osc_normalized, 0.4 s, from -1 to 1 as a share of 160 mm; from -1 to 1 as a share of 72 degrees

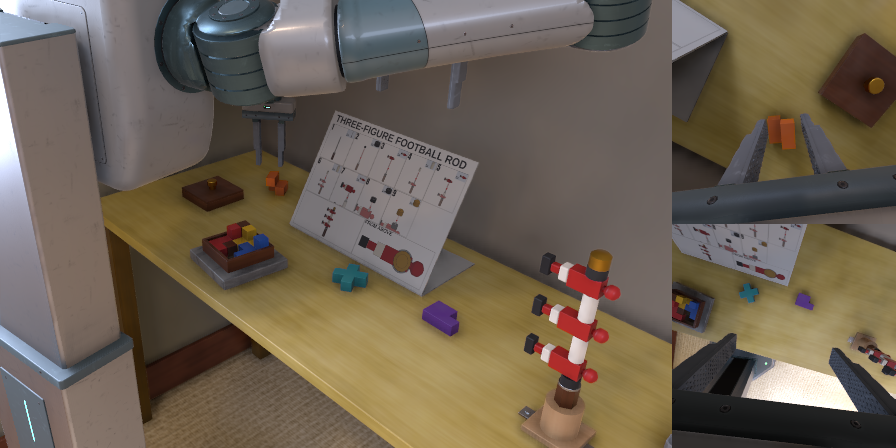R 444 -276 467, 0 0 -100, 0 -100 0, 128. L 683 279 109, -1 0 -100, -52 85 0, 46. Base. Camera -528 -828 813, 71 52 -48, 60 -80 3

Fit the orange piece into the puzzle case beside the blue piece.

[0.000, 0.000, 0.000, 0.000, 0.000, 0.000, -1.00, 0.131, 0.085, -0.112, -0.001, 0.001, -0.023, 0.28, 0.000, 0.000, 0.000]
